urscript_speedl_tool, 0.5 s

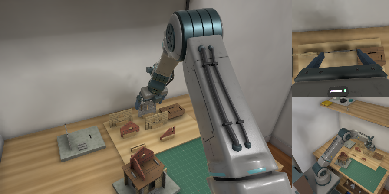R 17 506 788, -21 89 40, 89 0 46, 109. Base. Camera 592, 0 51 86, 100 -1 0

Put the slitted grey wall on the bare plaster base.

speedl(in_tool([-0.001, 0.000, 0.054, 0.00, 0.00, 0.00]), a=5)
rq_move(3)
set_base([0.000, 0.000, 0.000])
